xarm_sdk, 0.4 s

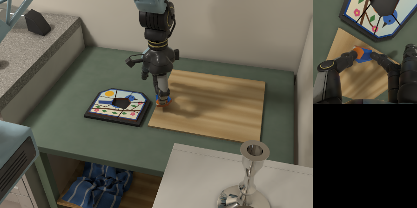R 659 -219 847, -1 -1 -100, 85 53 -1, 32, tips 0 -31 176, 30 107 171, 0 24 179, -30 108 170. Camera -246 -537 1587, 73 27 -63, 32 -95 -3
arm.set_servo_cartesian([659.5, -218.8, 847.2, -179.4, 0.3, 121.9])
arm.set_gripper_position(179)
arm.move_thumb(0.0, -31.5, 176.0)
arm.move_index(30.3, 107.2, 170.8)
arm.move_middle(0.0, 23.9, 178.5)
arm.move_ring(-30.3, 108.4, 170.1)

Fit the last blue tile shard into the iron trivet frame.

arm.set_servo_cartesian([634.5, -134.6, 844.9, -179.6, -0.3, 158.4])
arm.set_gripper_position(95)
arm.move_thumb(0.0, -22.7, 173.9)
arm.move_index(30.3, 108.7, 170.5)
arm.move_middle(0.0, 10.1, 173.7)
arm.move_ring(-30.3, 109.2, 169.4)
